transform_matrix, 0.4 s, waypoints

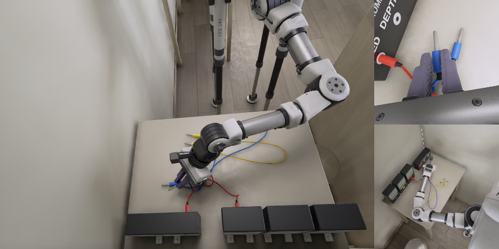R 766 -359 73, 32 -57 -76, -88 -48 -1, 12. Base. Camera 949 -243 782, -49 -10 -87, 4 99 -14
matrix: 0.354 -0.879 0.318 0.766 -0.671 -0.476 -0.569 -0.359 0.652 -0.012 -0.758 0.073; gripper: 0.012
base: 0.000 0.000 0.000

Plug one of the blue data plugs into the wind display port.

matrix: 0.625 -0.570 0.533 0.762 -0.440 -0.822 -0.362 -0.213 0.645 -0.008 -0.764 0.094; gripper: 0.000
